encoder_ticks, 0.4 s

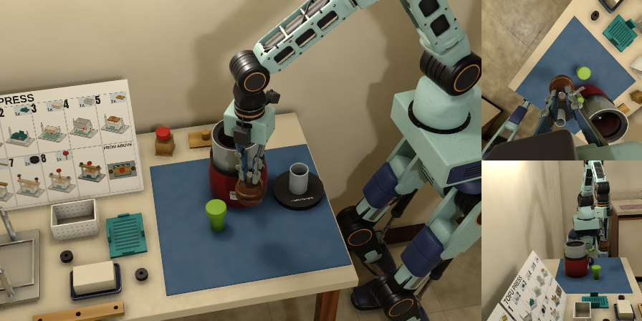R joints -11 27 -8 98 5 55 -49, 532 49 238, 1 1 -100, 77 -64 0, 17. Torso joints 367. Camera 837 1043 1320, -19 -68 -71, -96 29 -2
1921,2356,1960,3157,2105,2676,1494,17,367

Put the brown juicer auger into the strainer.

2023,2289,1936,3113,2099,2791,1377,9,367
